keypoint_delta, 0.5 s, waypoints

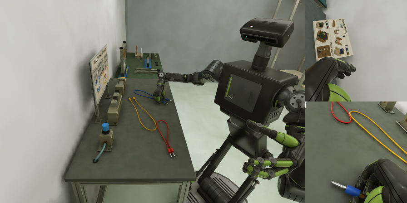R 109 703 1220, 28 95 -16, -54 2 -84, 4, tips 18 32 107, 18 60 108, 7 43 74, -10 40 66, -21 40 60. L 248 278 315, -94 -13 32, 34 -25 91, 96, tips 15 12 123, 21 -106 124, 4 -106 125, -13 -107 122, -28 -104 102. Base. Camera 1540, 2 49 87, 100 -4 0

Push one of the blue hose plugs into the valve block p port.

R500500500497500496502500503t503522487i504480486m500500496r500500496l500500497 L500500500 B500500500
